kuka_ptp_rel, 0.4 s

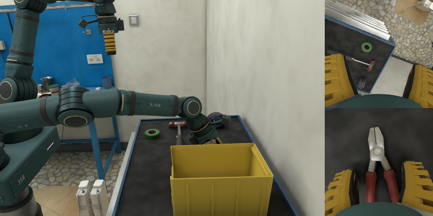R joints -7 81 16 32 -55 48 -144, 838 -42 22, 51 -5 -86, -9 -100 0, 61. L joints -17 9 1 94 -19 83 36, 469 156 352, 0 0 -100, -23 97 0, 77. Torso joints 174. Camera 703 -782 499, -6 92 -38, 100 4 -6

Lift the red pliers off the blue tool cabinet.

R: PTP_REL {A1 -0.12, A2 0.44, A3 -0.36, A4 -0.35, A5 -0.07, A6 0.04, A7 0.94}
R: GRIP(60.0)
L: GRIP(50.4)
